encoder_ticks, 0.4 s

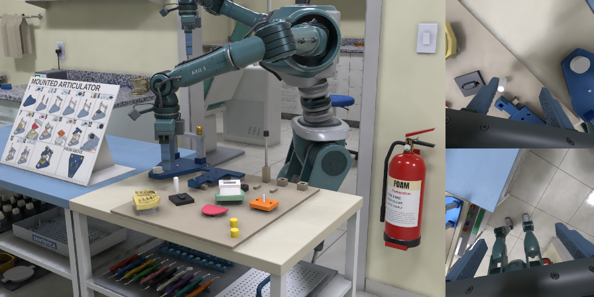R joints 116 37 -92 106 -66 97 -109, 398 -124 1191, 0 0 -100, 0 -100 0, 110. L joints 99 64 -119 90 95 -69 16, 467 401 942, 0 -1 -100, -14 -99 1, 66. Torso joints 462. Base. Camera 416 1707 1332, -7 -96 -26, -100 8 -2
3372,2465,1005,3258,1301,3156,807,110,3179,2776,696,3071,3126,1259,2232,66,462,0,0,2048

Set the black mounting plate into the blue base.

3372,2465,1005,3258,1301,3156,807,110,3183,2860,706,3039,3120,1235,2311,66,462,0,0,2048
